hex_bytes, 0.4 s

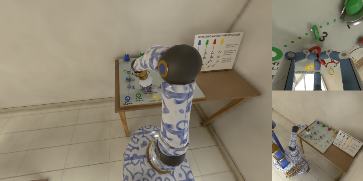R 105 569 470, 38 92 10, 89 -40 21, 10, tips 0 -12 132, 12 6 132, -12 6 132. Base. Head -6 51. Camera 1366, 0 78 62, 100 0 0

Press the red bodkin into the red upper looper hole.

7FC7EA7F985D7F97FEF3C800800800800800800800800800800800800800800
